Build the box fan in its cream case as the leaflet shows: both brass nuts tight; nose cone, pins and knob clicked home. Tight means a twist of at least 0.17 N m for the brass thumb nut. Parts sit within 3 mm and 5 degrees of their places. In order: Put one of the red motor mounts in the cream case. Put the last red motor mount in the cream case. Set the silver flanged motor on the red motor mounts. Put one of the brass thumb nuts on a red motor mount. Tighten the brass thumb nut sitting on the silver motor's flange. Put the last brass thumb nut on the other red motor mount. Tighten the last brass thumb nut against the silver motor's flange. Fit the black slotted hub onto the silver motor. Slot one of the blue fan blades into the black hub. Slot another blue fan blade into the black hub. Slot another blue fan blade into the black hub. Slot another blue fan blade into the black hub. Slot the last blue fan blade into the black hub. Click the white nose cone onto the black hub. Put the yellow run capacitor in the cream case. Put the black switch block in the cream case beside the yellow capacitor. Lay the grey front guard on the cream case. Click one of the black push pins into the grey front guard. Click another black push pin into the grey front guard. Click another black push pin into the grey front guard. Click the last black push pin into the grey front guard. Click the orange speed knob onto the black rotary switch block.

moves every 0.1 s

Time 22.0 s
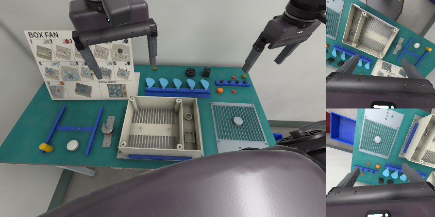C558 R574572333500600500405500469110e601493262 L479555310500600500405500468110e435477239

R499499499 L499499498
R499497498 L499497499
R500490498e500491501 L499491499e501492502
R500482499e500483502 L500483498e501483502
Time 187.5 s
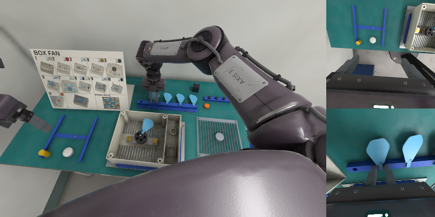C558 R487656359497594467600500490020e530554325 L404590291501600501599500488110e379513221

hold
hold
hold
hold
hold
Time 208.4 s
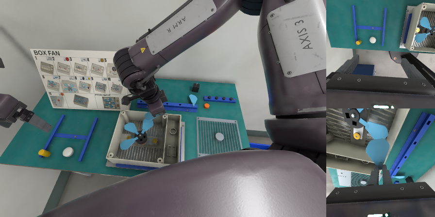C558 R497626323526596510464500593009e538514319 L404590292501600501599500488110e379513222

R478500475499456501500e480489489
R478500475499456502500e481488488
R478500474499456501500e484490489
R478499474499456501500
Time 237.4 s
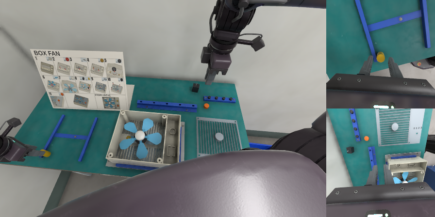C558 R539591336500600500490500400015e602515298 L368650291509598517590500456040e370548212

L501513499
L500510499
L501506499
L501503499
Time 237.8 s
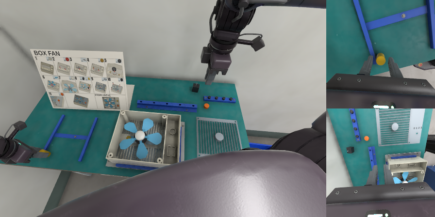C558 R539591336500600500490500400015e602515298 L368655290509598517590500456040e370549214

L501500499
hold
hold
L501499500500499500470
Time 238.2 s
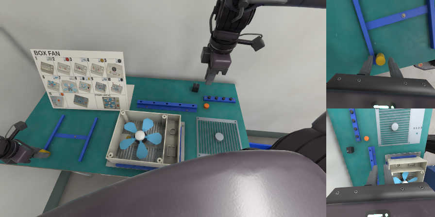C558 R539591336500600500490500400015e602515298 L368655290508598517590500457040e370549214

hold
hold
hold
hold
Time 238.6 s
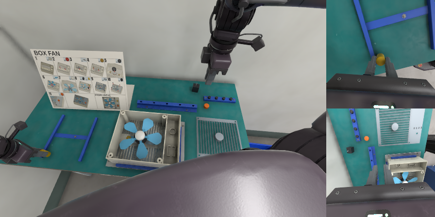C558 R539591336500600500490500400015e602515298 L368655290508598517590500457022e370549214

hold
L501493499
L501482499
L501469499
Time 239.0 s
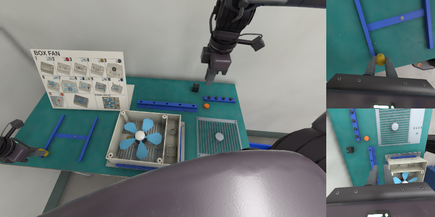C558 R539591336500600500490500400015e602515298 L368652290508598517590500457022e370548212

L503457499500501500500
L509451500500502500500
L519453502499504500500
L531461505498507501500
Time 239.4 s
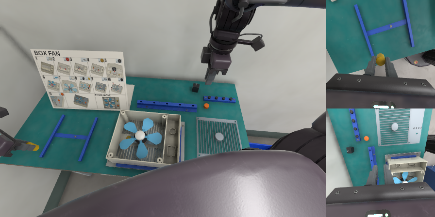C558 R539591337500600500490500400015e602515298 L374630291509598517588500453022e370547207

L542473507498510501500
L549485508498512501500
L552494508498512501500
L553498507498512501500e500487532
